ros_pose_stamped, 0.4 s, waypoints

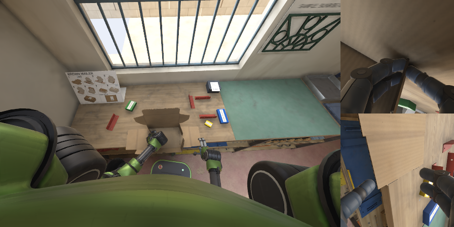R 327 -201 48, 72 14 -67, 66 13 74, 64, tips 0 -41 146, 12 39 146, -12 40 147. L 374 191 23, 59 18 -79, -59 76 -27, 0, tips 0 19 142, 12 5 142, -12 3 144. Base. Camera 90 8 949, 47 6 -88, 12 -99 0
right_pose: {position: {x: 0.3268, y: -0.2014, z: 0.0479}, orientation: {x: 0.580, y: 0.708, z: 0.312, w: 0.256}}
right_gripper: {position: 0.0638}
right_thumb: {thumb_x: 0.0000, thumb_y: -0.0410, thumb_z: 0.1455}
right_index: {index_x: 0.0115, index_y: 0.0394, index_z: 0.1462}
right_middle: {middle_x: -0.0115, middle_y: 0.0405, middle_z: 0.1465}
left_pose: {position: {x: 0.3742, y: 0.1908, z: 0.0228}, orientation: {x: -0.346, y: 0.880, z: -0.023, w: 0.325}}
left_gripper: {position: 0.0000}
left_thumb: {thumb_x: 0.0000, thumb_y: 0.0190, thumb_z: 0.1423}
left_index: {index_x: 0.0115, index_y: 0.0049, index_z: 0.1418}
left_middle: {middle_x: -0.0115, middle_y: 0.0032, middle_z: 0.1444}
base: {forward: 0.0000, left: 0.0000, turn_left: 0.000}

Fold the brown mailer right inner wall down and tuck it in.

right_pose: {position: {x: 0.3570, y: -0.1986, z: 0.0311}, orientation: {x: 0.584, y: 0.704, z: 0.308, w: 0.262}}
right_gripper: {position: 0.0637}
right_thumb: {thumb_x: 0.0000, thumb_y: -0.0407, thumb_z: 0.1455}
right_index: {index_x: 0.0115, index_y: 0.0395, index_z: 0.1461}
right_middle: {middle_x: -0.0115, middle_y: 0.0409, middle_z: 0.1465}
left_pose: {position: {x: 0.3730, y: 0.1908, z: 0.0087}, orientation: {x: -0.346, y: 0.882, z: -0.025, w: 0.319}}
left_thumb: {thumb_x: 0.0000, thumb_y: 0.0094, thumb_z: 0.1399}
left_index: {index_x: 0.0115, index_y: 0.0114, index_z: 0.1400}
left_middle: {middle_x: -0.0115, middle_y: 0.0128, middle_z: 0.1390}
base: {forward: 0.0000, left: -0.0001, turn_left: 0.000}
